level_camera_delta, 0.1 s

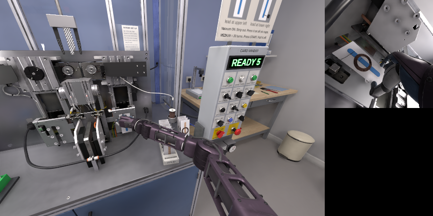R -213 331 562, -34 0 94, -94 0 -34, 31, tips 13 10 94, 13 69 94, 5 37 53, -8 36 48, -18 35 43. Base. Head -20 26. Camera 496, 0 44 90, 100 0 0

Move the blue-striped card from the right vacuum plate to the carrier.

R516488468500500500486t500503500i500496500m500500501r500500500l500500500 B500500500
